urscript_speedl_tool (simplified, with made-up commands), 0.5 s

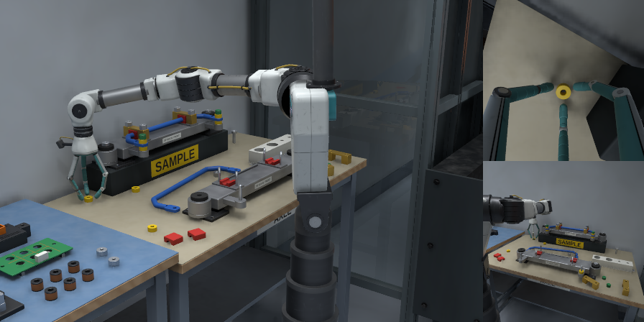R -499 805 2049, 0 100 0, 63 0 78, 40, tips 0 -26 200, 23 13 199, -23 13 200. Base. Camera 1648, 0 32 95, 100 0 0

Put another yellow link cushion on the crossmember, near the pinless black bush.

speedl(in_tool([0.000, 0.001, 0.009, 0.01, 0.01, 0.00]), a=5)
rq_move(205)
set_thumb([0.000, 0.008, 0.000])
set_index([-0.007, -0.003, -0.001])
set_middle([0.009, -0.004, -0.001])
set_base([0.000, 0.000, 0.000])
